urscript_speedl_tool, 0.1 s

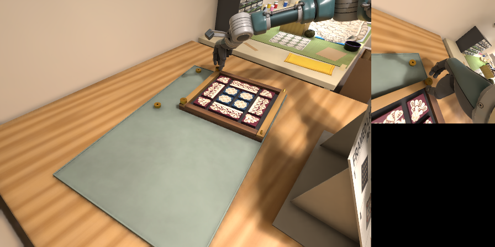R 156 458 894, 0 100 4, -20 -4 98, 30, tips 16 25 124, 24 70 126, 6 70 126, -10 42 59, -22 41 54. Base. Camera 522, 2 66 75, 100 -3 0

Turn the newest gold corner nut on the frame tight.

speedl(in_tool([-0.002, -0.005, -0.003, 0.02, 0.05, -1.81]), a=5)
rq_move(170)
set_thumb([-0.006, -0.012, 0.000])
set_index([0.000, 0.000, 0.000])
set_middle([0.000, 0.000, 0.000])
set_ring([0.000, 0.000, 0.000])
set_little([-0.008, 0.003, 0.021])
set_base([0.000, 0.000, 0.00])
